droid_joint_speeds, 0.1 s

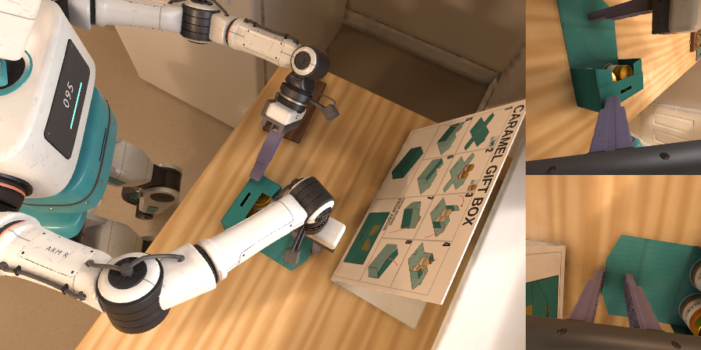R joints 105 23 -120 67 -71 73 -21, 591 -190 16, 5 -3 -100, -86 51 -6, 33. L joints 69 10 -53 58 105 -96 17, 478 -55 83, -41 -65 -64, -29 -57 77, 0. Torso joints 310. Base. Camera 526 -416 925, -4 39 -92, 100 3 -3

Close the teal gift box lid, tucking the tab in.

[0.02, 0.02, 0.00, 0.10, -0.01, -0.01, 0.08, 0.74, 0.00, 0.00, 0.00, 0.00, 0.00, 0.00, 0.00, 1.00, 0.000, 0.000, 0.000, 0.00]
